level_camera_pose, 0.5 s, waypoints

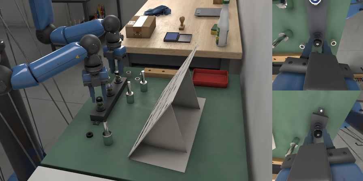R -186 582 873, 0 100 0, -99 0 -15, 34. L -127 582 1085, 0 100 0, -88 0 48, 34. Base. Camera 669, -4 54 84, 100 7 0
R453646468500600500401500485034 L468646521500600500412500548034 B500500500

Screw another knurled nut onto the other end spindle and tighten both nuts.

R453646468500600500468500405034 L468645521501600499417500444034
